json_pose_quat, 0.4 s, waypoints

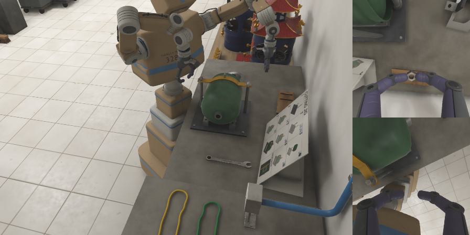R 306 -134 270, -2 4 -100, 12 -99 -5, 24, tips 0 -21 130, 0 20 130. L 457 317 200, 6 -6 -100, -63 77 -8, 12, tips 0 15 129, 0 -14 130. Base. Camera 1236 -892 1066, -61 45 -65, 63 78 -6
{"right": {"position": [0.306, -0.134, 0.270], "rotation": [0.022, -0.998, -0.059, 0.011], "gripper": 0.024, "thumb": [0.000, -0.021, 0.130], "index": [0.000, 0.020, 0.130]}, "left": {"position": [0.457, 0.317, 0.200], "rotation": [0.017, -0.337, 0.941, -0.036], "gripper": 0.012, "thumb": [0.000, 0.015, 0.129], "index": [0.000, -0.014, 0.130]}, "base": [0.000, 0.000, 0.000]}

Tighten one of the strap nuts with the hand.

{"right": {"position": [0.294, -0.086, 0.260], "rotation": [0.029, -0.927, -0.373, 0.001], "gripper": 0.025, "thumb": [0.000, -0.023, 0.130]}, "left": {"position": [0.474, 0.226, 0.250], "rotation": [0.005, -0.605, 0.796, -0.030], "gripper": 0.000, "thumb": [0.000, 0.011, 0.127], "index": [0.000, -0.007, 0.127]}, "base": [0.000, 0.000, -0.001]}
